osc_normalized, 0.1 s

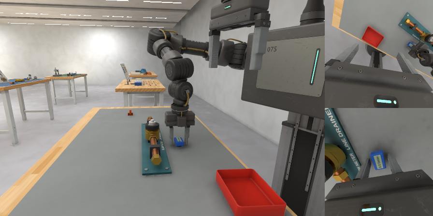R 409 -208 20, 0 0 -100, -95 30 0, 49. L 451 80 329, 0 0 -100, 0 -100 0, 110. Base. Camera 753 389 331, -40 -88 -24, -91 41 1

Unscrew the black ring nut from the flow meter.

[0.001, 0.000, 0.061, 0.000, 0.000, 0.000, 0.11, 0.000, 0.000, 0.000, 0.000, 0.000, 0.000, -1.00, 0.000, 0.000, 0.000]
